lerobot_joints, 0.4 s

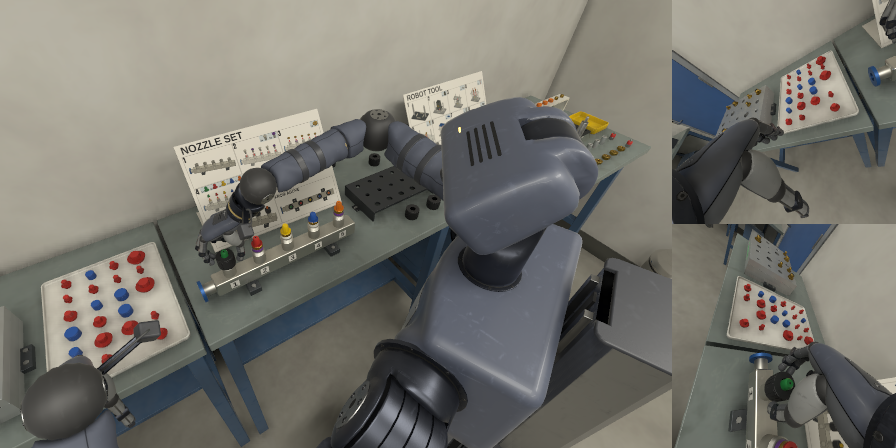R joints 97 18 -97 92 72 -57 44, 567 56 123, 0 -1 -100, 79 62 -1, 48, tips 15 15 124, 24 79 125, 6 79 125, -10 41 64, -21 40 57. L joints 23 65 4 121 63 -93 26, 471 388 168, 0 0 -100, -100 0 0, 96, tips 15 12 123, 21 -106 124, 4 -106 125, -13 -107 122, -28 -104 102. Torso joints 646. Base. Camera 56 359 761, 39 -60 -70, -83 -56 1
{"right_j1.pos": 96.9, "right_j2.pos": 18.2, "right_j3.pos": -96.6, "right_j4.pos": 92.4, "right_j5.pos": 71.6, "right_j6.pos": -56.9, "right_j7.pos": 43.8, "right_grip.pos": 50, "right_thumb_x.pos": 15.2, "right_thumb_y.pos": 15.4, "right_thumb_z.pos": 124.2, "right_index_x.pos": 23.7, "right_index_y.pos": 78.7, "right_index_z.pos": 125.3, "right_middle_x.pos": 6.0, "right_middle_y.pos": 78.7, "right_middle_z.pos": 125.1, "right_ring_x.pos": -9.9, "right_ring_y.pos": 40.8, "right_ring_z.pos": 64.4, "right_little_x.pos": -21.5, "right_little_y.pos": 39.8, "right_little_z.pos": 57.5, "left_j1.pos": 22.5, "left_j2.pos": 64.7, "left_j3.pos": 4.1, "left_j4.pos": 120.9, "left_j5.pos": 63.2, "left_j6.pos": -93.0, "left_j7.pos": 26.1, "left_grip.pos": 100, "left_thumb_x.pos": 15.0, "left_thumb_y.pos": 12.0, "left_thumb_z.pos": 123.1, "left_index_x.pos": 21.1, "left_index_y.pos": -105.6, "left_index_z.pos": 124.2, "left_middle_x.pos": 4.0, "left_middle_y.pos": -106.2, "left_middle_z.pos": 125.3, "left_ring_x.pos": -12.6, "left_ring_y.pos": -106.9, "left_ring_z.pos": 121.5, "left_little_x.pos": -28.2, "left_little_y.pos": -104.4, "left_little_z.pos": 102.2, "t1.pos": 646.1, "forward.pos": 0.0, "left.pos": 0.0, "turn_left.pos": 0.0}

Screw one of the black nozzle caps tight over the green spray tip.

{"right_j1.pos": 89.6, "right_j2.pos": 18.0, "right_j3.pos": -87.2, "right_j4.pos": 78.6, "right_j5.pos": 100.8, "right_j6.pos": -57.4, "right_j7.pos": -19.4, "right_grip.pos": 51, "right_thumb_x.pos": 15.4, "right_thumb_y.pos": 15.1, "right_thumb_z.pos": 124.9, "right_index_x.pos": 23.6, "right_index_y.pos": 79.2, "right_index_z.pos": 125.3, "right_middle_x.pos": 6.0, "right_middle_y.pos": 79.0, "right_middle_z.pos": 125.1, "right_ring_x.pos": -9.9, "right_ring_y.pos": 40.8, "right_ring_z.pos": 65.6, "right_little_x.pos": -20.8, "right_little_y.pos": 39.6, "right_little_z.pos": 59.5, "left_j1.pos": 22.1, "left_j2.pos": 64.7, "left_j3.pos": 4.4, "left_j4.pos": 120.9, "left_j5.pos": 63.2, "left_j6.pos": -92.8, "left_j7.pos": 26.0, "left_grip.pos": 100, "left_thumb_x.pos": 15.0, "left_thumb_y.pos": 12.0, "left_thumb_z.pos": 123.1, "left_index_x.pos": 21.1, "left_index_y.pos": -105.6, "left_index_z.pos": 124.2, "left_middle_x.pos": 4.0, "left_middle_y.pos": -106.2, "left_middle_z.pos": 125.3, "left_ring_x.pos": -12.6, "left_ring_y.pos": -106.9, "left_ring_z.pos": 121.5, "left_little_x.pos": -28.2, "left_little_y.pos": -104.4, "left_little_z.pos": 102.2, "t1.pos": 646.7, "forward.pos": 0.0, "left.pos": 0.0, "turn_left.pos": 0.0}
